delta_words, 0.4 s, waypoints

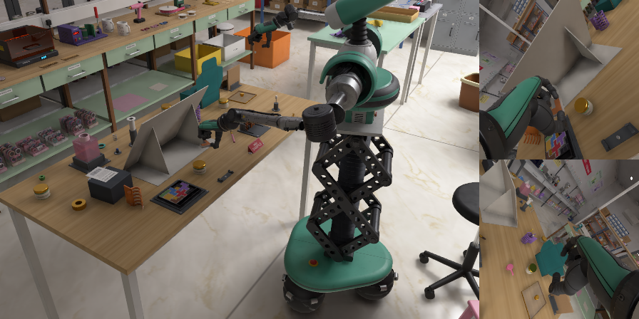R 80 664 2066, -30 94 14, -94 -27 -19, 24, tips 16 20 106, 17 74 108, 6 43 74, -10 40 66, -22 39 60. L -130 856 1473, -29 96 2, 72 24 -65, 17, tips 16 -24 107, 17 -68 109, 6 -45 63, -10 -43 56, -22 -41 51. Base. Camera 1004, 0 53 85, 100 0 0

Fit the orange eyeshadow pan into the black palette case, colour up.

R open 1t500500500m500500500l500500500 L left 51 down 78 near 95 tipnear 1 ccw 7 tipright 12 close 15t500494497i501510496m500500500r500500500l501501501
